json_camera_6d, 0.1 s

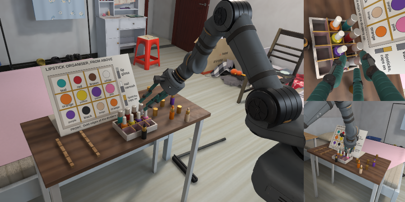R -29 14 1014, -67 56 50, -70 -69 -17, 35. Base. Camera 1375, 6 -87 -48
{"arm": {"position": [-0.029, 0.014, 1.014], "rotation": [-0.246, 0.464, -0.851, -0.703, -0.690, -0.173], "gripper": 0.035}, "base": [0.000, 0.000, 0.000]}

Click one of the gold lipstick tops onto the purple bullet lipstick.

{"arm": {"position": [-0.013, -0.015, 1.028], "rotation": [-0.339, 0.428, -0.838, -0.711, -0.700, -0.070], "gripper": 0.039}, "base": [0.000, 0.000, 0.000]}
